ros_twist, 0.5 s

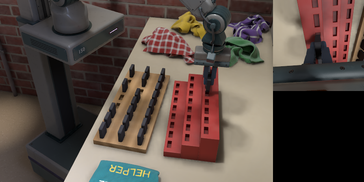R 677 24 161, 0 0 -100, -91 -42 0, 11. Base. Camera 1021 -840 821, -48 63 -61, 81 59 -3

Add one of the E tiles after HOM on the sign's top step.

twist: {linear: {x: 0.000, y: 0.001, z: -0.012}, angular: {x: 0.00, y: 0.00, z: 0.00}}
gripper: {position: 0.000}
cmd_vel: {linear: {x: 0.000, y: 0.000}, angular: {z: 0.000}}
